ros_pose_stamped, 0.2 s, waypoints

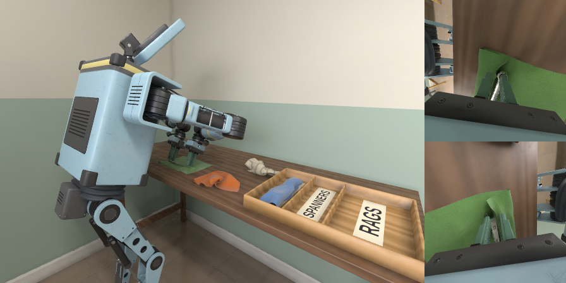R 333 -98 870, -46 0 -89, -89 1 46, 21. L 337 59 871, -46 1 -89, 89 -1 -46, 20. Base. Camera -409 -887 1246, 74 63 -22, 65 -76 2
right_pose: {position: {x: 0.3334, y: -0.0984, z: 0.8705}, orientation: {x: 0.685, y: -0.689, z: -0.168, w: 0.168}}
right_gripper: {position: 0.0209}
left_pose: {position: {x: 0.3365, y: 0.0595, z: 0.8705}, orientation: {x: -0.692, y: -0.681, z: 0.168, w: 0.169}}
left_gripper: {position: 0.0201}
base: {forward: 0.0000, left: 0.0000, turn_left: 0.000}

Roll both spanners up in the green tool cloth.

right_pose: {position: {x: 0.3519, y: -0.0984, z: 0.8703}, orientation: {x: 0.694, y: -0.695, z: -0.135, w: 0.134}}
left_pose: {position: {x: 0.3552, y: 0.0593, z: 0.8703}, orientation: {x: -0.700, y: -0.688, z: 0.135, w: 0.135}}
left_gripper: {position: 0.0202}
base: {forward: 0.0000, left: -0.0002, turn_left: 0.000}
